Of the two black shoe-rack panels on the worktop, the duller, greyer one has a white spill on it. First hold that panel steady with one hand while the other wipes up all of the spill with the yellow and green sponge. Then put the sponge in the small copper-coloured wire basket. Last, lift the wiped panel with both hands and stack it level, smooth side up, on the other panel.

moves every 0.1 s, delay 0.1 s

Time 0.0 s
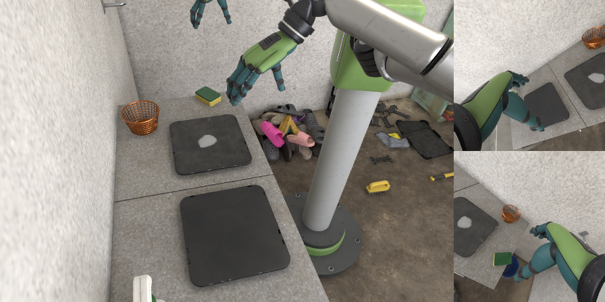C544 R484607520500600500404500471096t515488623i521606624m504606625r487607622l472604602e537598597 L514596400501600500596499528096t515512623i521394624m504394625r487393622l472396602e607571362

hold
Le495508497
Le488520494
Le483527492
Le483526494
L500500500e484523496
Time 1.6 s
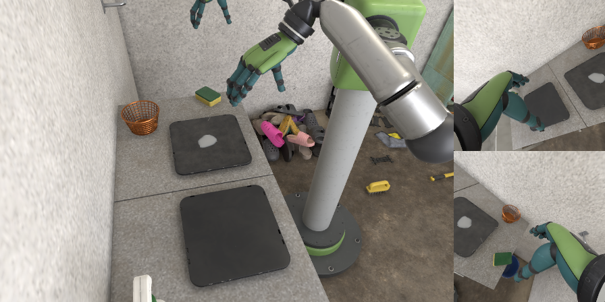C544 R484607520500600500404500471096t515488623i521606624m504606625r487607622l472604602e537598597 L514596400500600500596500527096t515512623i521394624m504394625r487393622l472396602e592593358

L500500500
Le495504500
hold
Le494505501
hold
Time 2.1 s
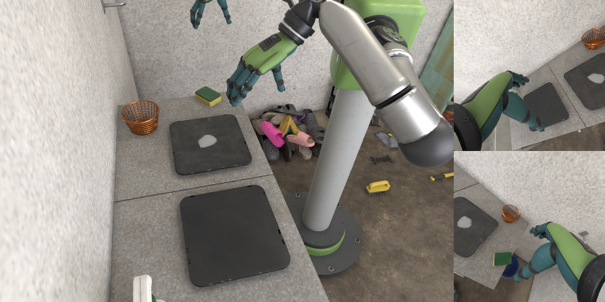C544 R484607520500600500404500471096t515488623i521606624m504606625r487607622l472604602e537598597 L514596400501600500596499528096t515512623i521394624m504394625r487393622l472396602e589597358

L500500501e495505501
Le495505501
hold
Le496504501
R502502503 L498503505t500496501i500504501m500504500r500505500l500503502
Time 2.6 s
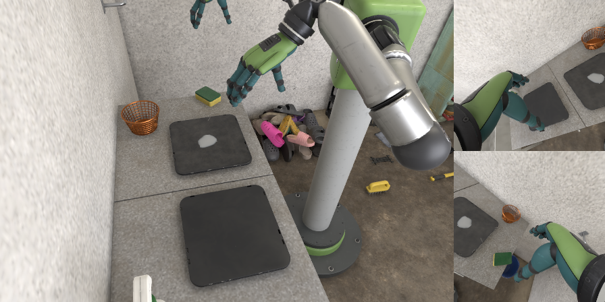C544 R484607520500600500404500471096t515488623i521606624m504606625r487607622l472604602e537598597 L514596400501600500596499528096t515512623i521394624m504394625r487393622l472396602e587599358

R506507510500499500500 L494508517500498500500t500490501i500510501m500510500r500510500l500507504
R510511518500498500500 L491513530500497499500t500491502i500505501m500504500r500506500l500505502
R512513522500497500500 L487516540500496500500t500499500r500501500l500501500
R514515523500497500500 L486520545500495500500t500498500i500503500m500504500r500503500l500502501
R515515524500497500500 L486521547500495500500t500488501i500507501m500505500r500504500e468471510
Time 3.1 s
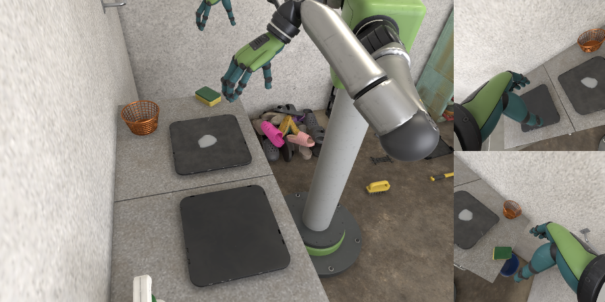C544 R489612529499600500406500467096t515488623i521606624m504606625r487607622l472604602e544604607 L508604417501600500594499534088t515504625i521402626m504400625r488401622l473404606e577591360

R515516525500497499500 L485521547500496500500t499500500i500499500m500501500r500501500e464467515
R515516525500497499500 L485519547500495501500t500499500i500499500m500501500r500501500
R515516525500497500500 L485521547501495500500t500487500i500508500m500505500
R515516525500497500500 L486520546501495500500t500501499i500502499m500502500
R515517525 L486520547500495500500t500493500i500503500m500503500
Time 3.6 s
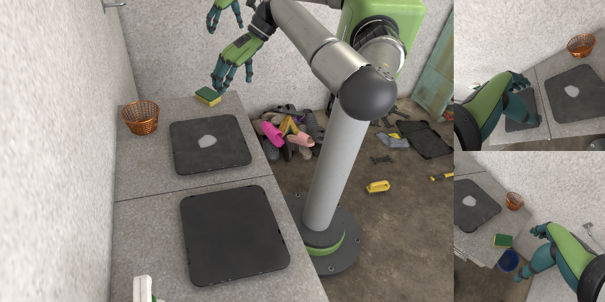C544 R497620541499600500407500462096t515488623i521606624m504606625r487607622l472604602e554609618 L501614440501600500591499541070t515493626i521409626m504406625r488404622l472404607e560577368

R514516524500498500500 L485520546500496500500t500509499i500496499m500499500e456478539
R515516524500497500500 L485520545500496500500m500499500e459482542
R515516524500497499500 L486520546500495501500e460488546
R515515525500497499500 L486520546501495501500i500499500e462493548
R515516525500497500500 L485520546501495500500
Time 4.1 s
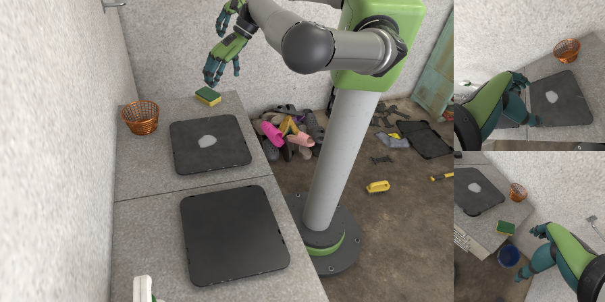C544 R506630556500600501410500457096t515488623i521606624m504606625r487607622l472604602e573614631 L492627467500600500587500550080t515501624i521405625m504406625r488404622l472404607e531566396

R515516524499497500500 L486520546500496500500
R515516525499497500500 L486520546500496500500
R515516525500497500500 L485521546500495500500
R515516524500497500500 L486521546500495500500
R515515524500497500500 L486521547500495500500
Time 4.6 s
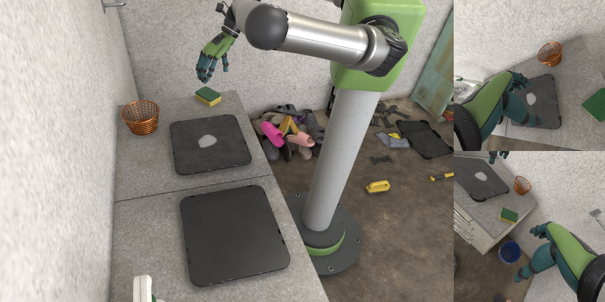C544 R514639570500600500412500452096t515488623i521606624m504606625r487607622l472604602e593613640 L484638493501600500582499558081t515501624i521405625m504405625r488404622l472404607e516569424

R514514523500498499500 L486520546501496501500
R512513521500498499500 L485521545501496501500
R510512517500498500500 L486522543500495501500
R508509513500498500500 L488525540500495500500
R504504507 L490529533500495500500
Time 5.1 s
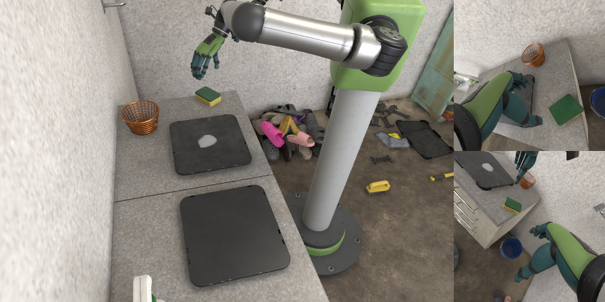C544 R520645580500600500414500449096t515488623i521606624m504606625r487607622l472604602e608608643 L477650517501600500576500565081t515501624i521405625m504405625r488404622l472404607e511579451

L491535525500495501500
L493539518500495501500e501531525
L496539511500495501500
L499534505500496500500
L500523501501497501500
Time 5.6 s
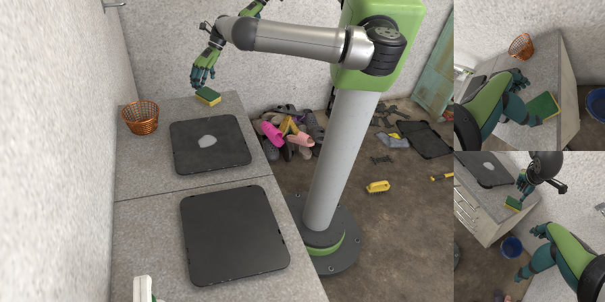C544 R520646581500600500414500448096t515488623i521606624m504606625r487607622l472604602e608607643 L474670526501600499570500571081t515501624i521405625m504405625r488404622l472404607e512594465

L500512500
hold
L499500500
hold
hold
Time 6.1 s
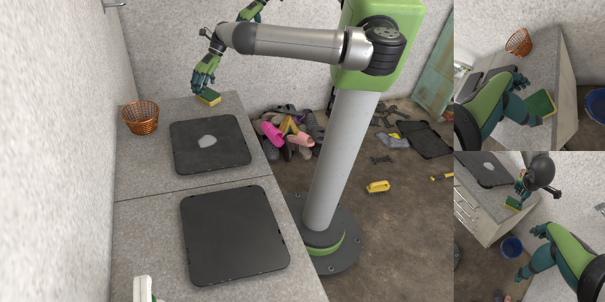C544 R520646581500600500414500448096t515488623i521606624m504606625r487607622l472604602e608607643 L474673526500600500569500572081t515501624i521405625m504405625r488404622l472404607e512596466

hold
L502508500500501500500
L503516499500502500500
L503518500500502500500
L502516500t500497500i500503500m500503500r500503500l500502501e501514500
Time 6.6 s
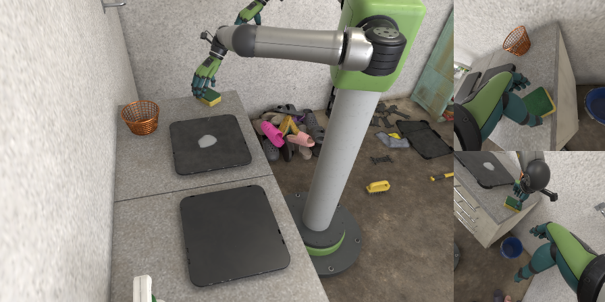C544 R520646580500600500414500448096t515488623i521606624m504606625r487607622l472604602e608607643 L475678526500600500570500571081t515501624i521405625m504405625r488404622l472404607e512598466

L501515500t500492500i500509500m500508500r500509500l500507503e501514500
L500513499t500488500i500513500m500512500r500512500l500511502e501511501
L500507500t500489500i500513500m500512500r500512500l501511502
Lt500490500i500505500m500505500r500505500l500505500
Lt500496500i500505500m500505500r500505500l500504500
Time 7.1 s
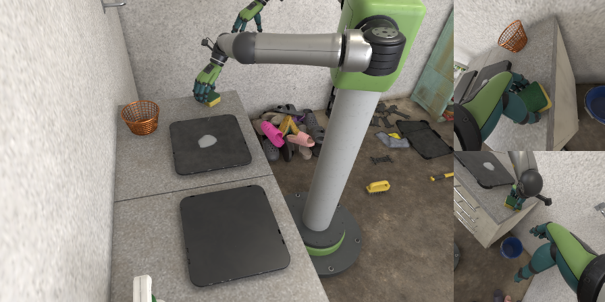C544 R520646580500600500414500448096t515488623i521606624m504606625r487607622l472604602e608607643 L475683526500600500571500571058t515491624i521418625m504418625r488418622l473416609e512603466

Lt500497500m500504500
Lt500496500
hold
hold
L500487499t500495500
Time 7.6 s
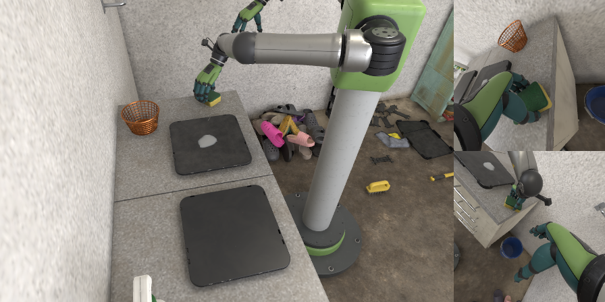C544 R520646580500600500414500448096t515488623i521606624m504606625r487607622l472604602e608607643 L475683526500600500571500571054t515489625i521420625m504420626r488420622l472419609e512603466

L500473496500501500500
L500466491500503500500
L499469485500505499500t500493499i500504499m500503499r500504500l500503500
L499480478500510499500t501477496i500512498m500507498r500506500l500505500
L499492472499515500500t503462490i499520496m500511497l500505500
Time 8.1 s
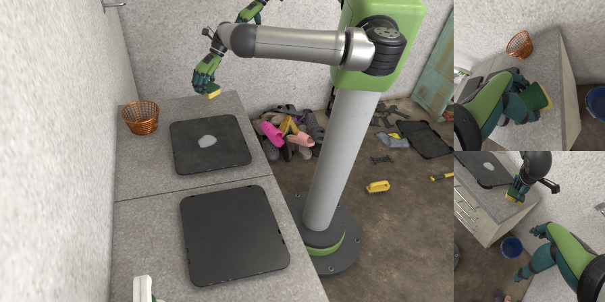C544 R520646581500600500414500448096t515488623i521606624m504606625r487607622l472604602e608607643 L475669521500600501575500566051t516487624i521422625m504421625r488422622l472421609e511594459

L499499469500517500500t503463489i499520496m500512497r500506500l500505500
R500500498 L499500469500517500500t501476494i500515498m500510499r500508500l500506500
R497503486500498500500 L499500469500517500500t499490498i500509499r500509500l500507500
R495507473500495500500 L500500469500517500500t499496500i500507500m500506500r500508499l500507500
R492511462500493500500e468519492 L499500468500517500500t498497500r500508499l500506500
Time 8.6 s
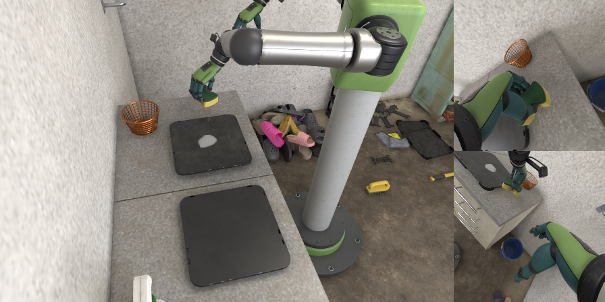C544 R519647575500600500416500445096t515488623i521606624m504606625r487607622l472604602e604611642 L474669502500600500593500537028t517473623i520431625m504430625r487431622l472431609e511587432

R491512455500492500500 L499500469500517500500t498497500i501505500m500504500
R491512453500492500500 L499500469500517500500t498496499
R491513453500492500500 L499500469500517500500t499494499i500504499r501505499l501502500
R491513452500492500500 L499500469500517500500t499494499i500503499
R491512452500492500500 L499500469500517500500t499493499
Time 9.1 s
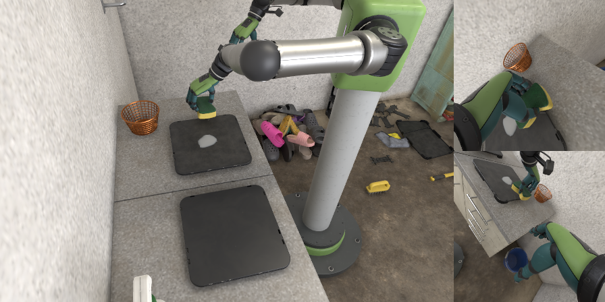C544 R514654549500600500425500433096t515488623i521606624m504606625r487607622l472604602e581624632 L474669485500600500600500504036t517482625i521431626m504431625r487435622l473435610e518585409

R491512452500491500500 L499500468500517500500t499493499
R491512452500491501500 L500500468500517500500
R490513453500492501500 L499500469500517500500t499493500i500503500
R490513453500492500500e467512468 L499500469500517500500m500502500
R491513453500491500500e469509467 L499500469501517500500t498492499e526506467
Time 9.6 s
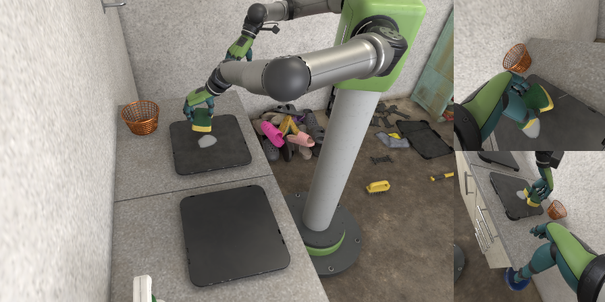C544 R509661523501600500437501422096t515488623i521606624m504606625r487607622l472604602e562633615 L474669468500600499596500472039t517485625i521430626m504431626r487435622l473436610e530584390

R491513453500492500500 L499500468501517500500e528511468
R491514453499493501500 L500500468500517500500e526509473
R490516454499494501500 L499501468499517500500
R490519455 L499503467500515500500i500503499
R490519458500499500500 L498507467500512500500
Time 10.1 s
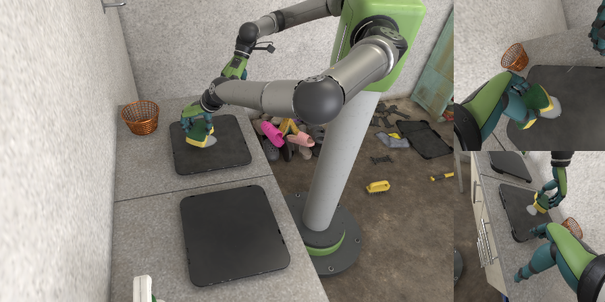C544 R505668500500600500447500415096t515488623i521606624m504606625r487607622l472604602e551637599 L474669453500600500584500446040t516485625i521430626m504431626r487435622l473436609e542587378

R492516466 L499510471e516511487
R495512478 L500510479500502500500
R497506489 L500507488
R499502496 L500502496
hold
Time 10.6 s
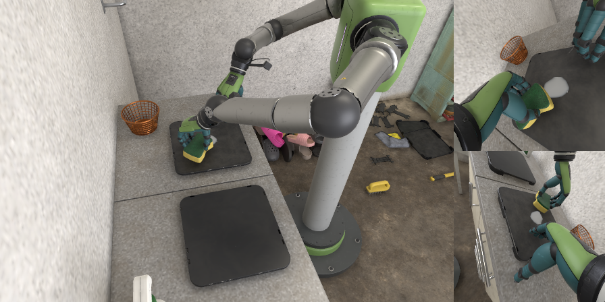C544 R502675486500600500447500415096t515488623i521606624m504606625r487607622l472604602e546641585 L473673441500600500580500439040t516485625i521430626m504431626r487435622l473436610e549591372

L500500500
hold
hold
R500509499 L498504500500501500500
R500517499 L497507500
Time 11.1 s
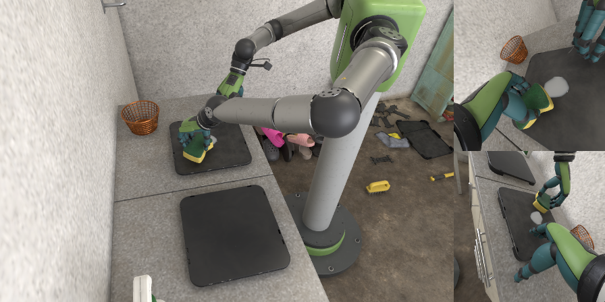C544 R502676486500600500447500415096t515488623i521606624m504606625r487607622l472604602e546642585 L473674441500600500579500439040t516485625i521430626m504431626r487435622l473436610e549591373

R499516499 L496508500499501500500
R499509500 L496508499500501500500
R500507500 L497507499500501500500
R501509501 L498506500500501501500
L499505500
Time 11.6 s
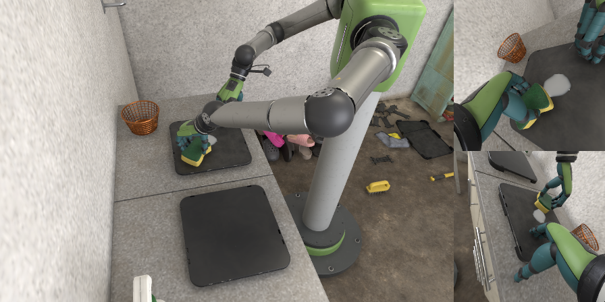C544 R502680486499600499447498415096t515488623i521606624m504606624r487607622l472604602e548644585 L471678441500600500578500437040t516485625i521430626m504431626r487435622l473436610e547592374

Rm500501501 L499504500
hold
hold
Rm500501502 L500502499
hold
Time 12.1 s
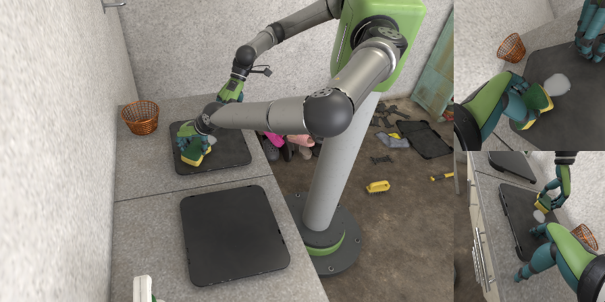C544 R502680486498600498447497415096t515488623i521606624m504606625r487607622l472604602e548645585 L471678441499600500578500437040t516486625i521430626m504431626r487435622l473436610e546592374

L501502501
R500506501 L505501507
R500505501 L510501515
L512501519500501500500
L513501520
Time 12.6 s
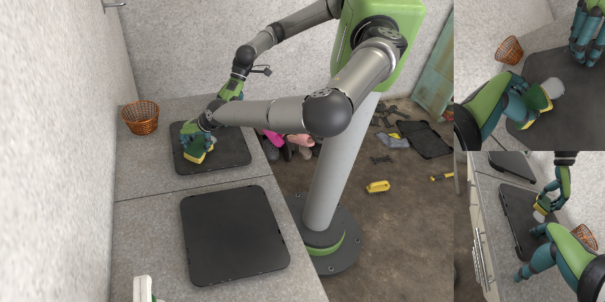C544 R502680486498600498447497415096t515488623i521606624m504606626r487607622l472604602e548644585 L475678446499600500578500437040t516486625i521430626m504431626r487435622l473436610e546592375

L513501521
L512501521
L509501520
L505501519
L494501514
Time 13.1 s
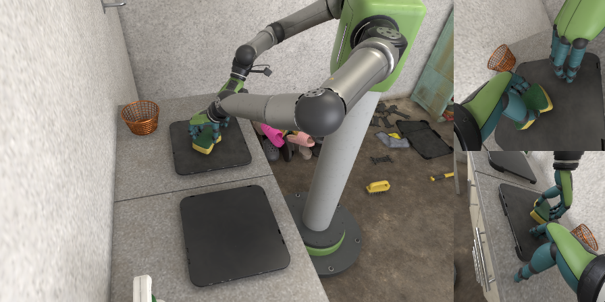C544 R502680486498600498447498415096t515488623i521606624m504606626r487607622l472604602e548644585 L480678456499600500577500437040t515486625i521430626m504431626r487435622l473436610e543593376

L485501508e486496512
Rm500501500 L483501496
L484500486
R501505500m500498501 L486498482
L485493483
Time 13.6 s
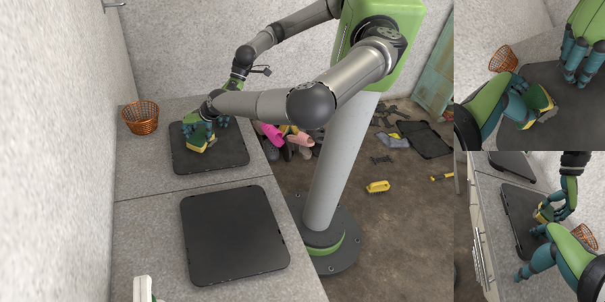C544 R502680486499600498447498415096t515488623i521606624m503609625r487607622l472604602e548644585 L472678454500600500577500437040t516486625i521430626m504431626r488435622l473436610e540592380

Rm501497501 L483479489
L481467495
Rm501496501 L477464501500497500500
L473470507500494499500
Rm501495501 L469481514500490499500e480488522
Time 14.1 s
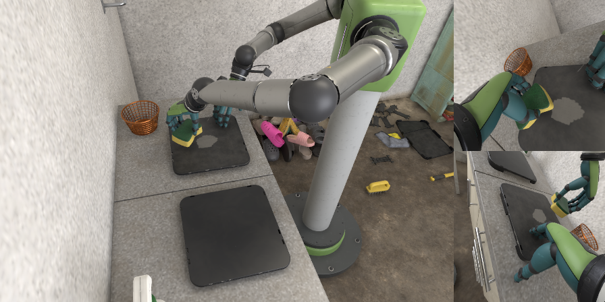C544 R502680486499600498447498415096t515488623i521606624m503608625r487607622l472604602e548644585 L462664452500600500579500439040t516486625i521430626m504431626r487435622l473436610e539587380

L466489521500485500500e474488530
L465494524500483501500e472491534
Rm501494502 L465496524500483501500
L464496525500483500500
L466495524500484500500
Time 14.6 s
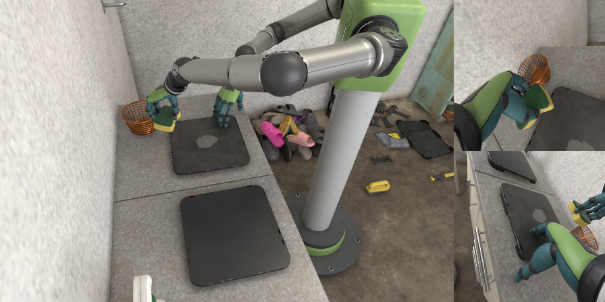C544 R502680486499600498447498415096t515488623i521606624m504608625r487607622l472604602e548644585 L442659465500600500594500467040t516486625i521430626m504431626r487435622l473436610e523583400

Rm502493502 L474497518500487501500
L482498513500491501500
L489499507500495500500
Rm501493502 L496500502499498500500
L499500500
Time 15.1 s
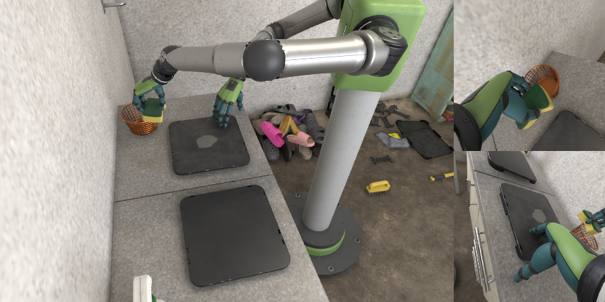C544 R502680486498600498447498415096t515488623i521606624m504608625r487607622l472604602e548644585 L433658471500600500598500481040t516486625i521430626m504431626r487435622l473436610e518583411

Rm501492502
hold
hold
R501491501 L493500505500495500500
R500479502m501492501 L484501510500490500500
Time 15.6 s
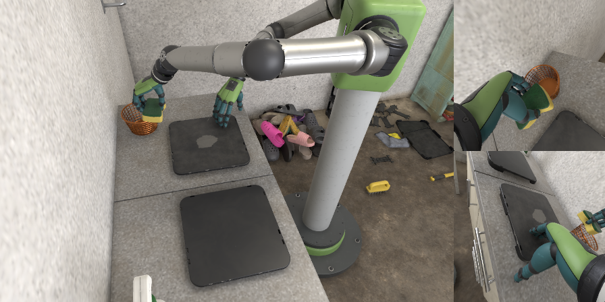C544 R502680486499600499447498415096t515488623i521606624m504606626r487607622l472604602e548644585 L433658471500600500598500482040t516486625i521430626m504431626r487435622l473436610e518583411

R494478505498504497500m500500499 L478501515500487500500
R490486508495509495500m499505499 L476501516500484500500
R486494512493512494500m499506499 L476503516500484500500
R484500514492514494500 L478508514500485500500
R483504514492515494500 L486518509500491501500
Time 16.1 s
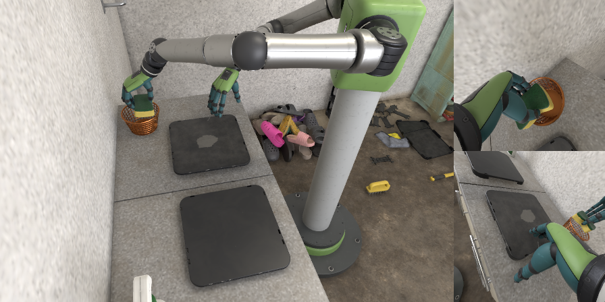C544 R497672489506599491435497424096t515488623i521606624m504605626r487607622l472604602e547642586 L420659479501600500600499509040t516486625i521430626m504431626r487435622l473436610e512587429

R483504513491514495500 L495527504
R484504513491514495500 L499530500
R483503514492514494500 L499528500
R483504513492514494500 L499523500
R484504513491514495500e507505505 L500518499t499491499r500502500
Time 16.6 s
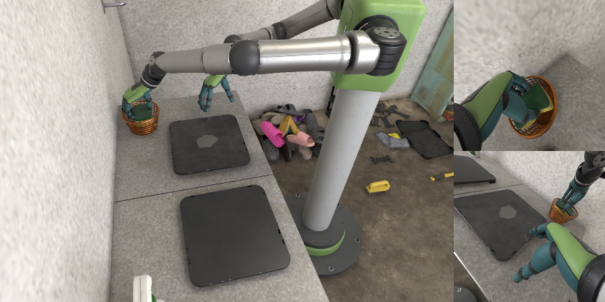C544 R488674496512595473417495444096t515488623i521606624m504606625r487607622l472604602e552647590 L418673481500600500599500514040t516486625i521430626m504431626r487435622l473436610e510596438

R485504514491514495500 L501510500t499495500i500498500m500496500r500496500l499494501
R484503514492514494500 Lt499503500i500488500m500487500r500485500l499486501
R484504512492514494500 Lt499509499i500483499m501483499r500481500l499479500
R485504512492514495500 Lt499508499i500486499m501485499r501486499l500480498
R488503510494511496500 Lt499507499i500491499m501489498r500486498l501488498
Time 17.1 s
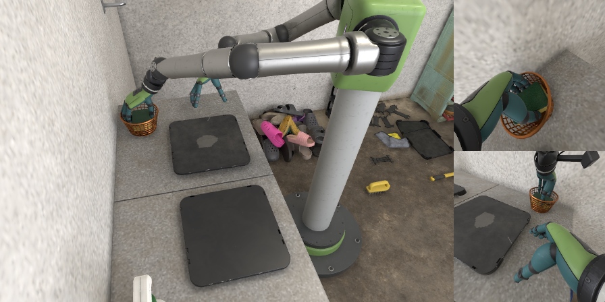C544 R479676502513588454405498469096t515488623i521606624m504606625r487607622l472604602e556650592 L418676481500600500599500514061t516492625i521415625m504416626r487418623l472417611e510599439

R491502508495508497500 Lt499502500i500497500m500494499r500494499
R495501503497504498500 Li500500501m500499500r500498500
hold
R500500500 Lm499501501
Li500501500m500501500
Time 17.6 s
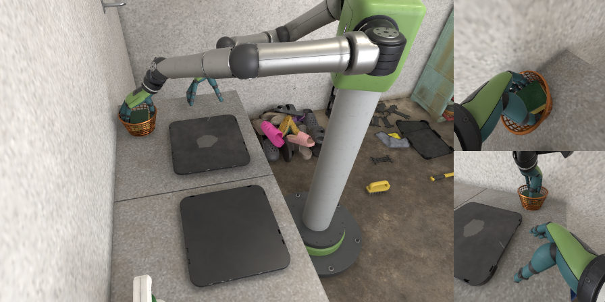C544 R476677505512585448402500479096t515488623i521606624m504606625r487607622l472604602e557652591 L418676481500600500599500514070t515495624i521410626m504410625r488411622l473409609e510599438

L500498500m500501500
L500489500m500501500
L500478500
L500468500
L502462499t500503500i500497500m500497500r500496500l500497499
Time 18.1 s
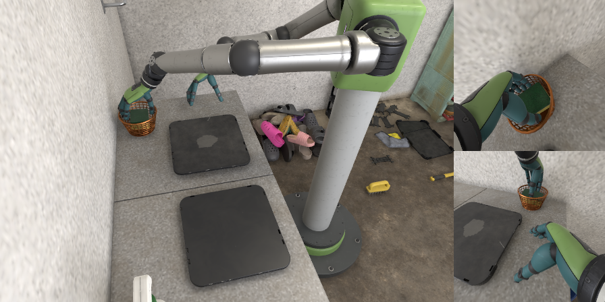C544 R476677505512585448402500479096t515488623i521606624m504606625r487607622l472604602e558652592 L418670481500600500599500514069t515495624i521411626m504411625r488411622l473409609e510596437

L509464497500499499500t500509500i500491500m500491500r500491500l499493497e503472487
L518473494t501514500i500487500m500486500r500487500l500490496
L530485488500499500500t501513498i500490499m500486500r500491500l500492496
L539495483500498500500i500493499r500493500l499493496
L544501481500497499500i500496499r500495500l499496498
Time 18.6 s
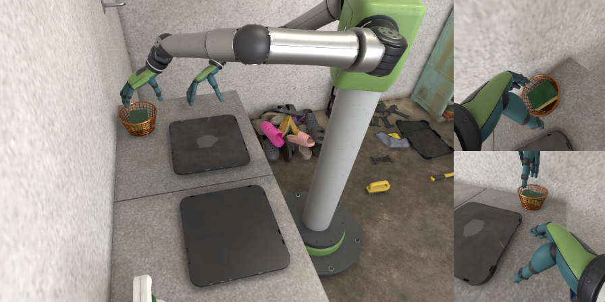C544 R476677505512585448402500479096t515488623i521606624m504606625r487607622l472604602e557652592 L430656476499600500599501516096t515511623i521396625m504394626r488397622l472398603e514580422

L545502482500498499500
L545504482500498499500t500501500
L544506482500498499500e515502465
L542511483500498499500e514508467
L539516484
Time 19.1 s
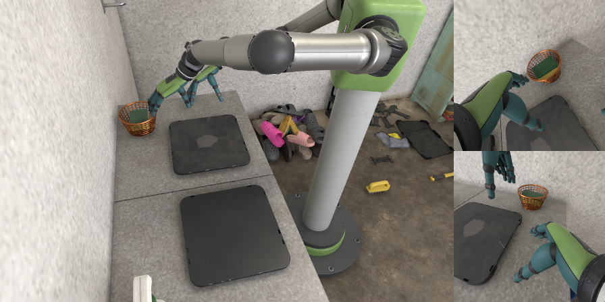C544 R476677505512585448402500479096t515488623i521606624m504606625r487607622l472604602e557652592 L454658466500600500598500520096t515512623i521394624m504394625r488393622l472396602e523578403

L537522485
L536527485
L536530485e511523477
L533528487e511524480
L526523489
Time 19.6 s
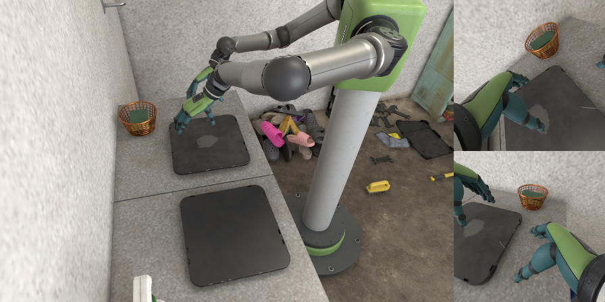C544 R476677505512585448402500479096t515488623i521606624m504606625r487607622l472604602e558652592 L474672458500600500598500521096t515512623i521394624m504394625r488393622l472396602e529586391

L518516492
L510509496
L503503499
hold
L500500500
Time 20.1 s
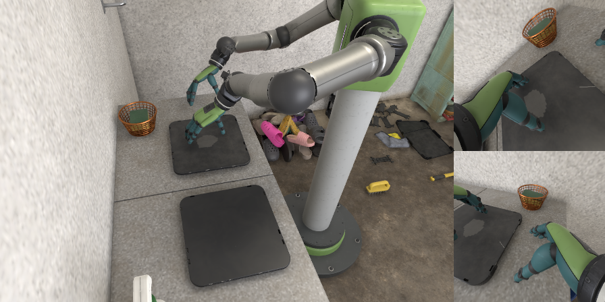C544 R476677505512585448402500479096t515488623i521606624m504606625r487607622l472604602e558652592 L479677456500600500598500520096t515512623i521394624m504394625r488393622l472396602e531589389

hold
L500500500
hold
hold
hold
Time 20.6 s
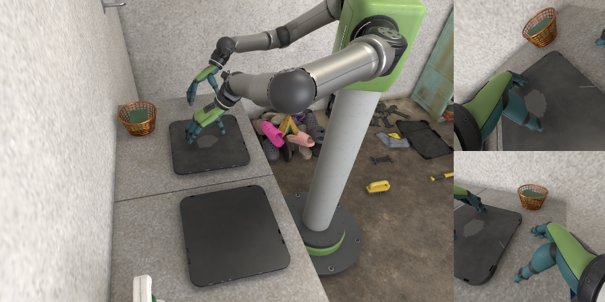C544 R476677505512585448402500479096t515488623i521606624m504606625r487607622l472604602e558652592 L479677456500600500598500520096t515512623i521394624m504394625r488393622l472396602e531589389

hold
hold
hold
hold
hold
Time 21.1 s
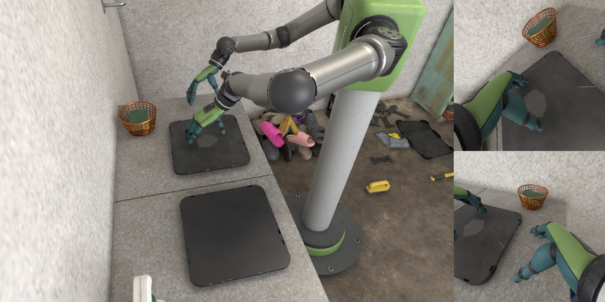C544 R476677505512585448402500479096t515488623i521606624m504606625r487607622l472604602e558652592 L479677456500600500598500520096t515512623i521394624m504394625r488393622l472396602e531589389

hold
hold
hold
hold
hold
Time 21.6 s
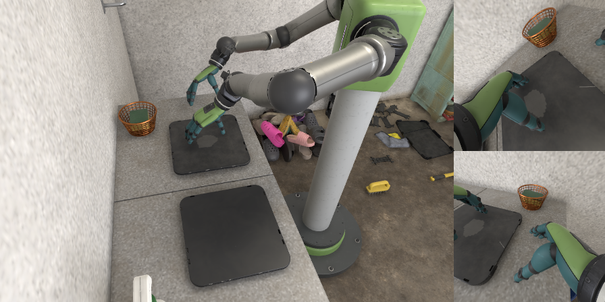C544 R476677505512585448402500479096t515488623i521606624m504606625r487607622l472604602e558652592 L479677456500600500598500520096t515512623i521394624m504394625r488393622l472396602e531589389

hold
hold
hold
hold
hold
